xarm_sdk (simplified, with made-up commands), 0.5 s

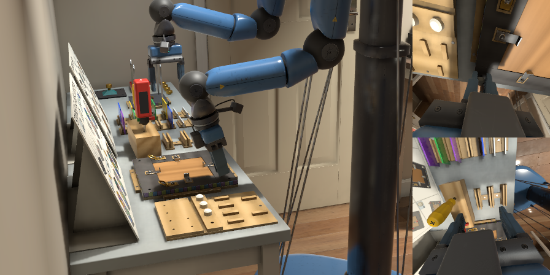R 479 -157 185, 0 0 -100, -99 -16 0, 76. L 368 210 51, -26 -3 -97, 13 -99 0, 17. Base. Camera 525 1508 585, -9 -94 -33, -99 11 -5
right.set_servo_cartesian([478.8, -157.4, 184.9, 180.0, 0.1, -81.0])
right.set_gripper_position(689)
left.set_servo_cartesian([367.9, 209.5, 51.0, -179.7, 14.9, 7.7])
left.set_gripper_position(156)
base.move(0.0, 0.0, 0.0)

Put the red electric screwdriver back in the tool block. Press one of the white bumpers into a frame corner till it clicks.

right.set_servo_cartesian([478.3, -157.5, 185.2, 180.0, 0.1, -81.0])
left.set_servo_cartesian([484.2, 198.4, 62.7, -179.9, -15.1, 7.3])
left.set_gripper_position(131)
base.move(0.1, -0.1, 0.0)
